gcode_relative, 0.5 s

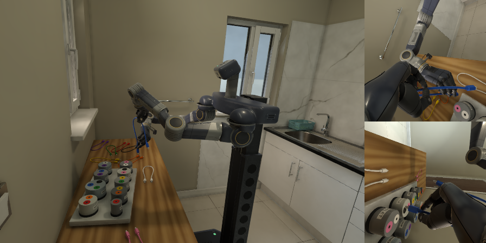R 519 -200 1012, 66 38 -65, -43 90 9, 0, tips 15 36 125, 16 56 126, 6 43 74, -10 40 66, -22 39 60. L 504 -180 1169, 21 -15 -97, 58 82 0, 0, tips 18 -39 107, 19 -53 108, 6 -45 62, -10 -43 56, -22 -42 51. Base. Camera 594 1002 1504, -27 -93 -26, -96 26 6

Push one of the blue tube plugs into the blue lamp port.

T1 M100 (thumb) 2.0 13.1 -4.6
T1 M100 (index) 2.4 -14.5 -5.6
T1 M100 (middle) -0.8 -0.1 -2.7
T1 M100 (ring) 0.0 -0.1 -3.3
T1 M100 (little) 0.5 0.8 -2.5
T2 G91 G1 X0.0 Y0.0 Z0.0 A0.0 B0.0 C0.0 S0.5
